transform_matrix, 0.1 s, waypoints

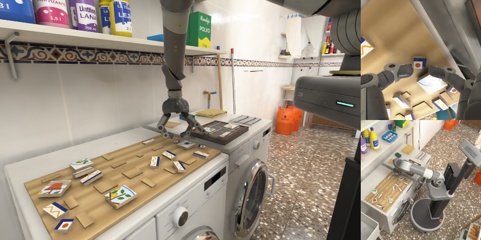R 476 -349 41, -2 -1 -100, -98 -21 3, 27, tips 0 -26 158, 30 122 159, 0 24 160, -30 125 157. Base. Camera 425 402 324, 5 -96 -27, -100 -4 -1
matrix: 0.207 -0.978 -0.025 0.476 -0.978 -0.207 -0.005 -0.349 0.000 0.025 -1.000 0.041; gripper: 0.027; thumb: 0.000 -0.026 0.158; index: 0.030 0.122 0.159; middle: 0.000 0.024 0.160; ring: -0.030 0.125 0.157
base: 0.000 0.000 0.000

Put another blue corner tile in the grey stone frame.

matrix: 0.208 -0.978 -0.020 0.477 -0.978 -0.208 -0.004 -0.349 0.000 0.021 -1.000 0.038; thumb: 0.000 -0.027 0.158; index: 0.030 0.126 0.156
